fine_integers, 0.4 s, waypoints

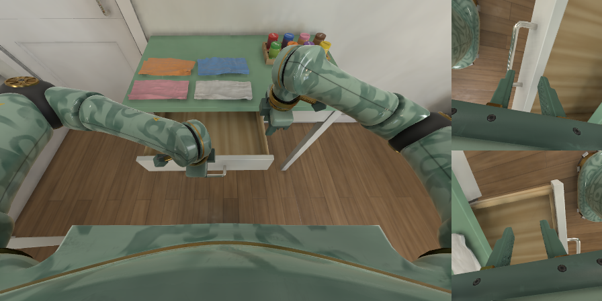R 455 -135 901, 15 -1 -99, -99 -1 -15, 41. L 355 74 837, 23 1 -97, 97 1 23, 37. Base. Head 0 62. Camera 160 0 1284, 47 0 -88, 0 -100 0
45480,-13544,90102,-21535,21393,-1718,4088,35515,7359,83717,20871,21098,2543,3672,0,0,0,-5,10806

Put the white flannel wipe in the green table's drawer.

48210,-8476,89373,-22328,22174,-121,4088,48044,9846,89113,22007,22395,-6,3972,-11,1,1,4,10801
